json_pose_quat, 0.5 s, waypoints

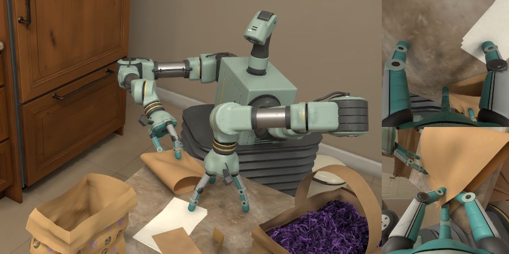R 338 214 925, -27 83 -49, 15 -47 -87, 0, tips 0 -6 148, 2 4 144, -7 4 147. L 281 422 924, -1 3 -100, 94 34 0, 142, tips 0 82 147, 72 -41 147, -71 -41 146. Camera 708 1365 1711, -29 -82 -49, -96 27 11
{"right": {"position": [0.338, 0.214, 0.925], "rotation": [0.498, -0.853, -0.134, 0.080], "gripper": 0.000, "thumb": [0.000, -0.006, 0.148], "index": [0.002, 0.004, 0.144], "middle": [-0.007, 0.004, 0.147]}, "left": {"position": [0.281, 0.422, 0.924], "rotation": [0.011, -0.574, -0.818, -0.010], "gripper": 0.142, "thumb": [0.000, 0.082, 0.147], "index": [0.072, -0.041, 0.147], "middle": [-0.071, -0.041, 0.146]}}

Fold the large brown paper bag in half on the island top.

{"right": {"position": [0.342, 0.202, 0.950], "rotation": [0.535, -0.830, -0.029, 0.152], "gripper": 0.048, "thumb": [0.000, 0.028, 0.122], "index": [-0.028, -0.016, 0.113], "middle": [0.029, -0.016, 0.111]}, "left": {"position": [0.281, 0.424, 0.921], "rotation": [0.015, -0.575, -0.818, -0.024], "gripper": 0.134, "index": [0.071, -0.041, 0.147], "middle": [-0.061, -0.036, 0.150]}}
